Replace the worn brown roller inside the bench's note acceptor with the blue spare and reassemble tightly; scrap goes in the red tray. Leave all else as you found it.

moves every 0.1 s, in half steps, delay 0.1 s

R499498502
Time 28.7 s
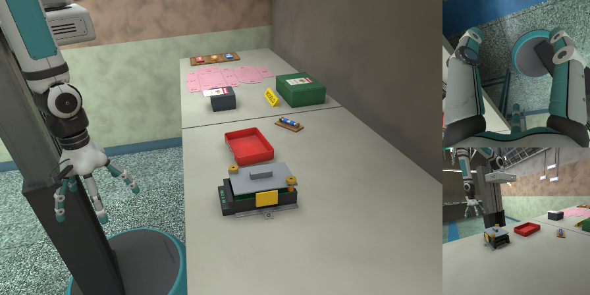C531 R412609383500600500453500588158t500410647i585472647m553573647r447573647l415472647e407445393

B501496500
B503486500
R502500501 B505472500
B507459500
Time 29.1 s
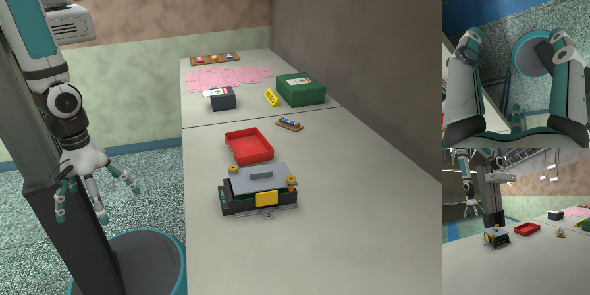C531 R414608381501600500453501588158t500410647i585472647m553573647r447573647l415472647e409444391

B509451500
B510447500
B510448500
B508452500
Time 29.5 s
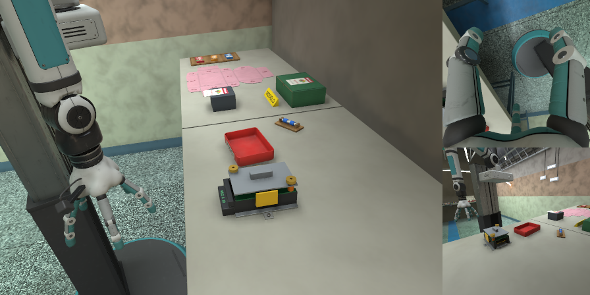C531 R428609363500600500453500588158t500410647i585472647m553573647r447573647l415472647e422445375

B507461500
B505473500
B502488500
hold
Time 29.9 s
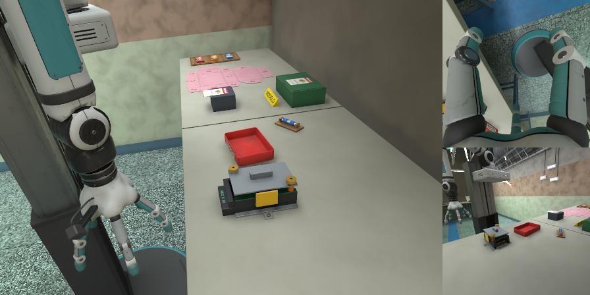C531 R438609350500600500453500588158t500410647i585472647m553573647r447573647l415472647e433444361

hold
hold
hold
hold
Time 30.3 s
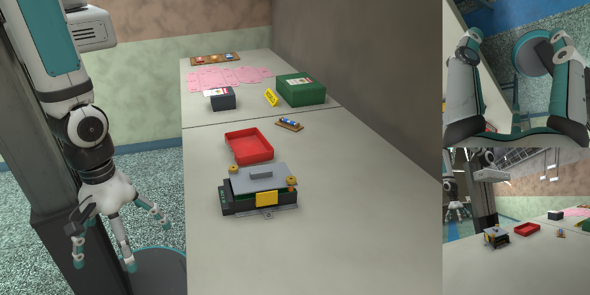C531 R437608352500600500453500588158t500410647i585472647m553573647r447573647l415472647e433444361

hold
hold
hold
R510496507500484500500t500502500i498501500m499498500r501498500l502501500
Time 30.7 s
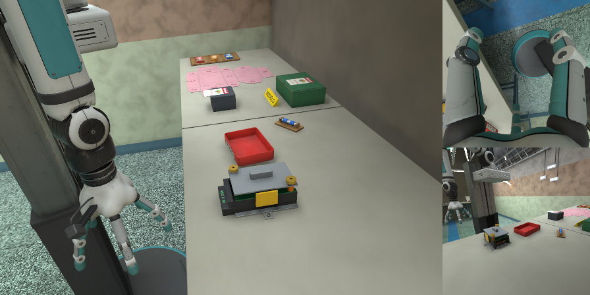C531 R437609351500600500453500588158t500410647i585472647m553573647r447573647l415472647e433445361

R520496508500468500500t500506500i494502500m497495500r503495500l506502500
R522496509500466500500t500509500i492503500m495493500r505493500l508503500
R519496508500472500500t500510500i490503500m494492500r506492500l510503500
R516496508500476500500t500509500i490503500m494492500r506492500l510503500
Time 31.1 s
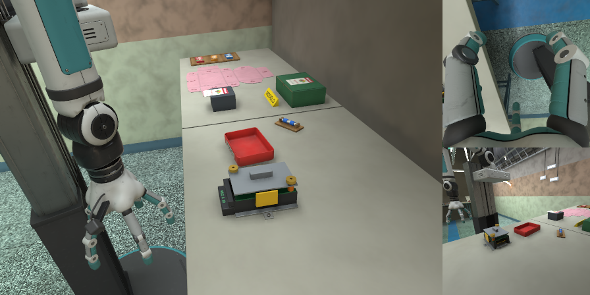C531 R441608353501600500436500577149t500417647i578475647m549567647r451567647l422475647e435444362

R514496507500476500500t500507500i490503500m493491500r507491500l510503500
R514496507500476500500t500506500i490503500m494491500r506491500l510503500
R522494509500468500500t500506500i490503500m494491500r506491500l510503500
R543492518499438502500t500506500i490503500m494491500r506491500l510503500
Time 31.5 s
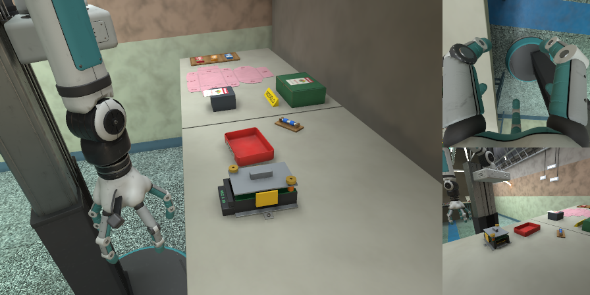C531 R444608354501600500423501563126t500427647i567478647m541556647r459556647l433478647e438444364

R558490528499410502500t500507500i490504500m493491500r507491500l510504500
R564488534501400503500t500508500i490504500m493491500r507491500l510504500
R565488536501398503500t500508500i489504500m493491500r507491500l511504500
R561488539500398504500t500508500i489503500m493491500r507491500l511503500
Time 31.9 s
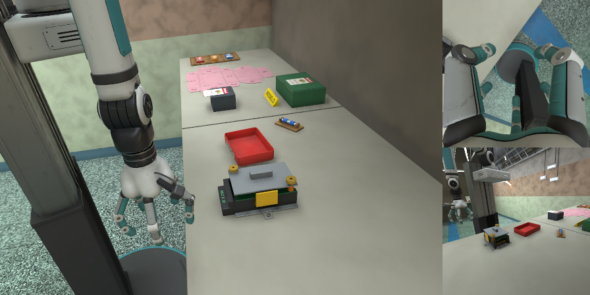C531 R457606360502600499400502502103t500436647i555482647m534546647r466546647l445482647e446442370

R559490542500400504500t500509500i489503500m493491500r507491500l511503500
R558490544499398502500t500508500i489503500m493490500r507490500l511503500
R556492548499398502500t500509500i488504500m493490500r507490500l512504500
R552492552500398500500t500510500i488504500m493490500r507490500l512504500
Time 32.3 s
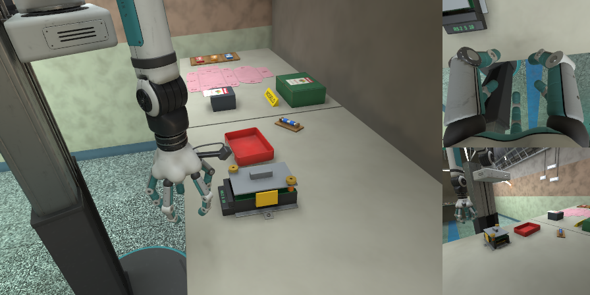C531 R470604369500600500427500432079t500446647i543486647m526536647r474536647l457486647e456441379

R551494554500398500500t500511500i488504500m493490500r507490500l512504500
R546496558500398500500t500512500i488504500m493490500r507490500l512504500
R543496561501398498500t500512499i494502499m496495499r504495499l506502499
R540496562501400498500t500512499i494502499m496495499r504495499l506502499
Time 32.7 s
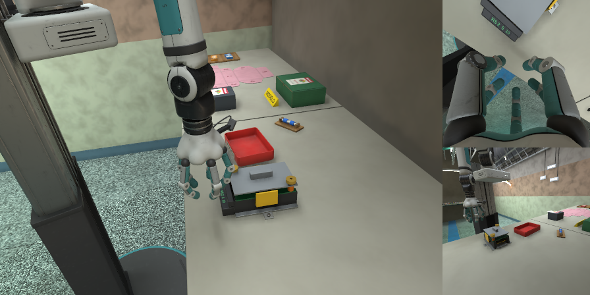C531 R481603381500600499496499400052t500459647i529490647m518524647r482524647l471490647e464440390

R537498562500398500500t500511500
R534498565500398500500t500506500i498501499r501498499l502501499
R530498568500398500500t500512495i481506491m488484491r512484491l519506491
R527498569500398500500t500501500i499500500m500499500r500499500l501500500
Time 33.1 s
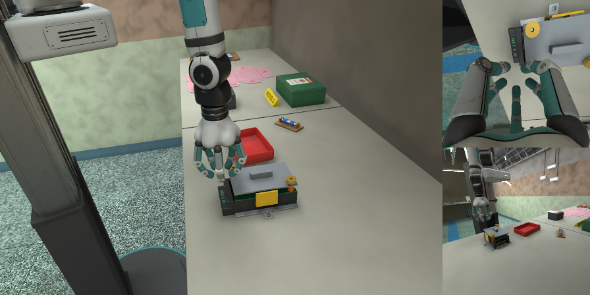C531 R489603395500600499566500425038t500471647i525492646m515521646r485521646l475492646e470440401

R523498568502402501500t500502501
R518498561502416501500t500509496i491503495m494492495r506492495l509503495
R513498548501432498500t500498501i504499502m503504502r497504502l496499502
R506498535501448498500t500499501i504499502l496499502
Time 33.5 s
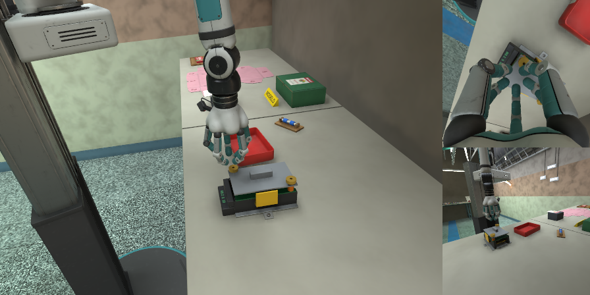C531 R494603409500600500599500484021t500479644i517494643m510514643r490514643l483494643e474440413

R503498524500464500500
R501500512500482500500m503504502r497504502
hold
R498498499
